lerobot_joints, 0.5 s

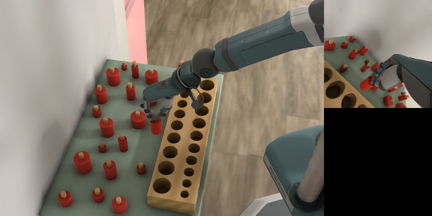R joints -67 7 115 16 0, 255 492 140, 3 8 -100, 40 91 8, 5, tips 15 36 124, 24 56 126, 6 56 125. Torso joints 438. Base. Camera -516 673 1062, 64 -17 -75, -27 -96 -2
{"j1.pos": -66.8, "j2.pos": 6.9, "j3.pos": 115.1, "j4.pos": 16.1, "j5.pos": 0.2, "grip.pos": 5, "thumb_x.pos": 15.5, "thumb_y.pos": 36.1, "thumb_z.pos": 123.9, "index_x.pos": 24.0, "index_y.pos": 55.6, "index_z.pos": 125.7, "middle_x.pos": 6.2, "middle_y.pos": 56.1, "middle_z.pos": 125.3, "t1.pos": 438.3, "forward.pos": 0.0, "left.pos": 0.0, "turn_left.pos": 0.0}

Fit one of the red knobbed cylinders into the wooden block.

{"j1.pos": -57.6, "j2.pos": -1.7, "j3.pos": 125.1, "j4.pos": 15.0, "j5.pos": 0.2, "grip.pos": 0, "thumb_x.pos": 16.5, "thumb_y.pos": 48.1, "thumb_z.pos": 119.9, "index_x.pos": 22.6, "index_y.pos": 48.8, "index_z.pos": 122.8, "middle_x.pos": 5.7, "middle_y.pos": 50.3, "middle_z.pos": 122.4, "t1.pos": 438.3, "forward.pos": -0.2, "left.pos": 0.0, "turn_left.pos": 0.0}
